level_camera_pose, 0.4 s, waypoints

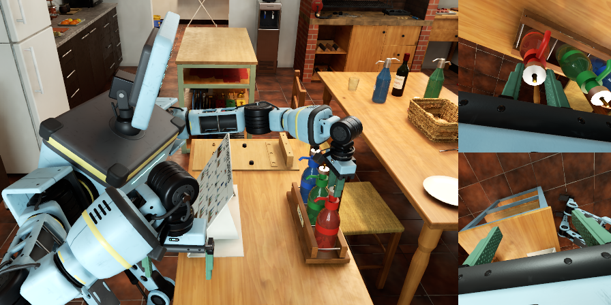R -91 583 521, 0 100 -1, -100 0 3, 110. L 342 679 943, 0 100 0, -19 0 98, 33. Base. Camera 941, 1 50 86, 100 -2 0
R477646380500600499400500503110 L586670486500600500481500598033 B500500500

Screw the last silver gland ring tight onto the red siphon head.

R477646381 L586670486501600499551501586024
